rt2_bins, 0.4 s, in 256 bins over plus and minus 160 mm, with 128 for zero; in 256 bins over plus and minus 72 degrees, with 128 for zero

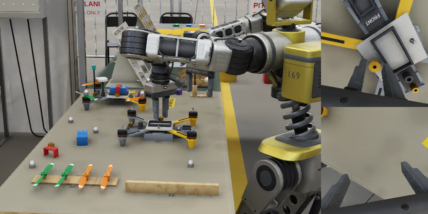R 465 3 95, 1 0 -100, 99 17 1, 96. L 377 258 64, 0 0 -100, -5 100 0, 29. Base. Camera -1071 1308 619, 78 -56 -28, -59 -81 0

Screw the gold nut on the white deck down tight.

0 128 128 128 128 128 128 33 128 128 128 128 128 219 187 128 128 128
